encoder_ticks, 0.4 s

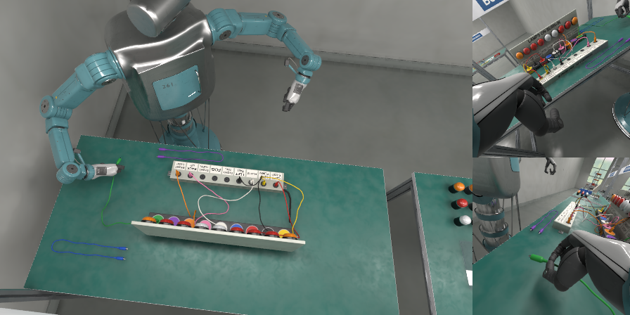R joints -24 50 22 100 98 -89 -56, 226 -386 65, -38 25 -89, 55 84 0, 0, tips 19 41 106, 19 54 107, 7 46 62. L joints -9 68 18 105 101 -74 -30, 370 398 189, -17 -20 -96, -77 64 0, 10, tips 18 -29 106, 18 -64 107, 7 -44 75. Torso joints 352. Base. Camera 912 -203 1293, -35 23 -91, 49 87 3
1771,2614,2303,3191,3165,1037,1406,0,19,41,106,19,54,107,7,46,62,1950,2817,2257,3242,3200,1204,1708,10,18,-29,106,18,-64,107,7,-44,75,352,0,0,2048

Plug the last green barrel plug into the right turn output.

1815,2693,2346,3425,3150,1041,1424,0,22,63,90,24,34,92,7,46,62,1952,2818,2255,3242,3200,1205,1708,10,18,-29,107,17,-64,107,7,-44,75,352,0,0,2048
